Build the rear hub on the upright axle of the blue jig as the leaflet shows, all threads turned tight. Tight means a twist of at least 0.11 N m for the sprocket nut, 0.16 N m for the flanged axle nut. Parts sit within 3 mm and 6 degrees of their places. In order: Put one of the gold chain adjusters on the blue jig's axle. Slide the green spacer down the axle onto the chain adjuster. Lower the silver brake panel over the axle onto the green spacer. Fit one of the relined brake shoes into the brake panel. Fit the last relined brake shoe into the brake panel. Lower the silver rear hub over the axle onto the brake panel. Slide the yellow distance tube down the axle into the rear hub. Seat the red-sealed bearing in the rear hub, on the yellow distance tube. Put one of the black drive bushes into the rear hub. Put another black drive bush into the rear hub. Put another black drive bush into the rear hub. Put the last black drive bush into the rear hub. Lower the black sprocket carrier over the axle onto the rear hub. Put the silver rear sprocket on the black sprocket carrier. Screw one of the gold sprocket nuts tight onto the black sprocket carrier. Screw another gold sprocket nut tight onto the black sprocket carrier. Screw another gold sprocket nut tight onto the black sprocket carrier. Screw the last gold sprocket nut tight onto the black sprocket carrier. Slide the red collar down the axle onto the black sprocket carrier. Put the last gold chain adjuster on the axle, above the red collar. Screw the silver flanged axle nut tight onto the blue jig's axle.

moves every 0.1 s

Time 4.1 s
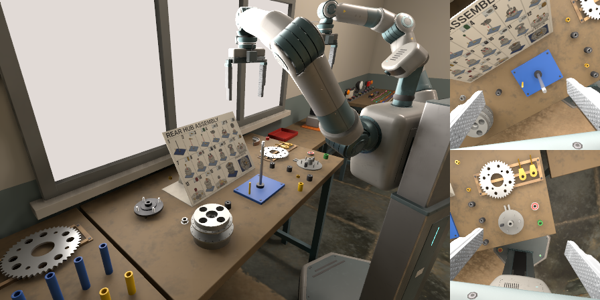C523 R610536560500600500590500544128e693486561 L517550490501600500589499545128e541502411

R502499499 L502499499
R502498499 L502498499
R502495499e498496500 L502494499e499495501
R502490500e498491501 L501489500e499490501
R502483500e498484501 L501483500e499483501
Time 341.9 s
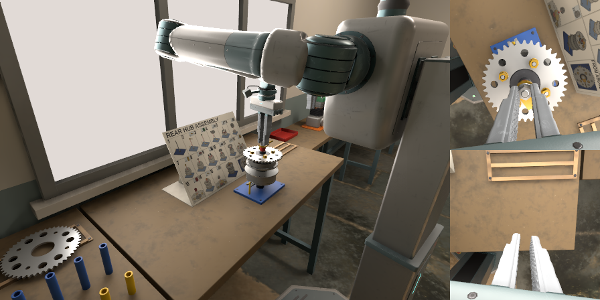C523 R601574546500600499578501562016e685503561 L536593479500600500446500584018e461500448

hold
hold
hold
L501500499500500500510
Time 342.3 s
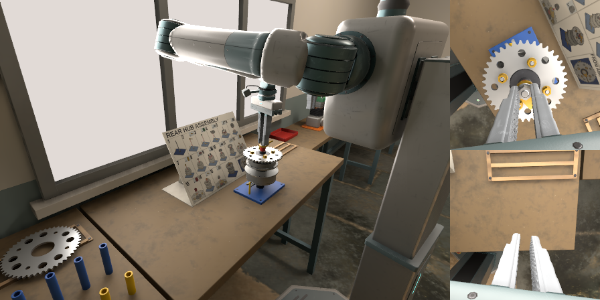C523 R601574546500600499578501562016e685503561 L536593479500600500450500587018e461500448

Le501498501
hold
hold
L499499498501494500500
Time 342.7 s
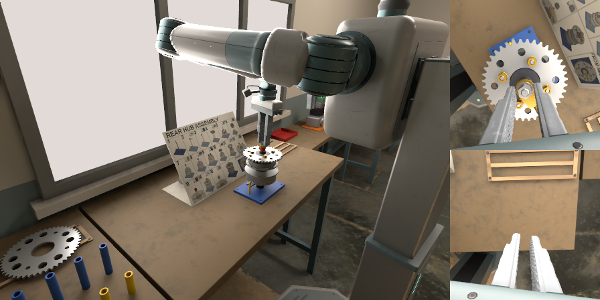C523 R602574546499600499578501562016e685503561 L536593479500600500450500587028e462499448

L499499498501474500500
L500499498500452500500
L500499498500436499500
L500499499500429499500
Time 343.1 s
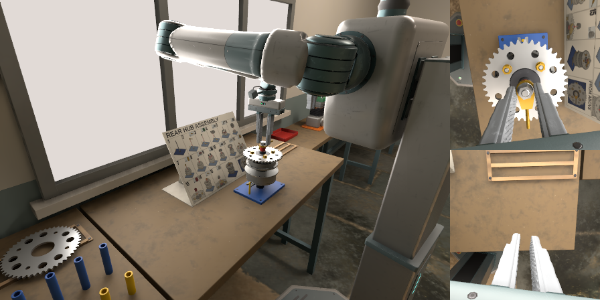C523 R601574546500600499578501562016e685503561 L536593479500600500414500551028e461500448

L500500498500427500500e497508498
L500500498500427500500
L501500499500427500500
L501499499501427500500
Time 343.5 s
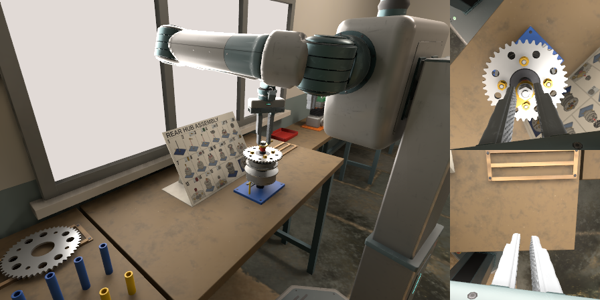C523 R601574546499600499578501562016e685503561 L536593479500600500404500471028e461503447

L501499499500426500500
L500499498500426500500e499507499
L500500498500426500500
L500500498500427500500
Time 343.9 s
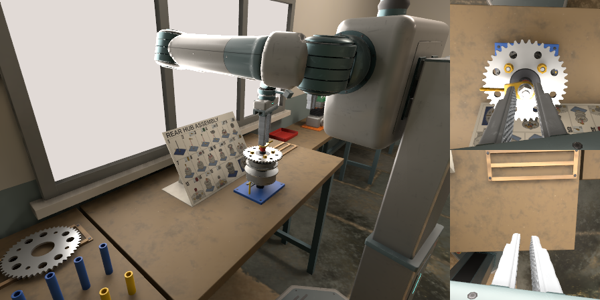C523 R601574546499600499578501562016e685503561 L536593479500600500457500410028e460506447

L500500498500427500500
L500499499500427500500
L500499499500426500500
L500499499500426500500e498507498
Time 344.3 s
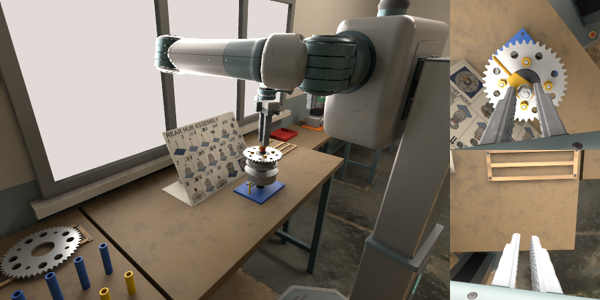C523 R601574546500600499578501562016e685503561 L536593479500600499537499407028e460509447

L499500498500426500500
L499499499500426500500
L500499499500427500500
L500499499500427500500
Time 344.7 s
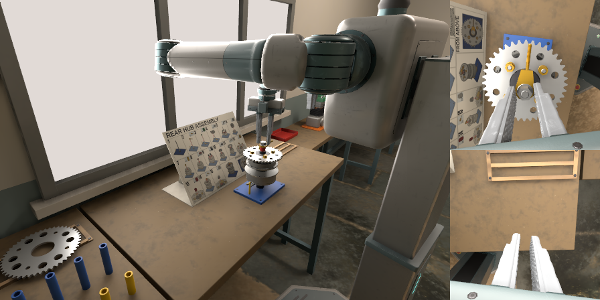C523 R601574546500600499578501562016e685503561 L536593479500600499594500465028e459512446

L500500498500427500500
L500500498501426500500e498508497
L499500498501426500500
L499499498501426500500
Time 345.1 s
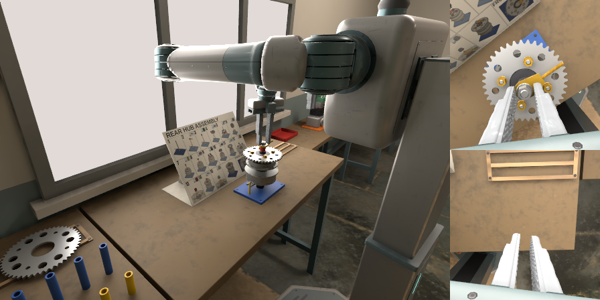C523 R601574546500600499578501562016e685503561 L536593479500600500589500546028e459515445

L500499498500429499500
L500499499500448499500
L500500499500470500472
hold
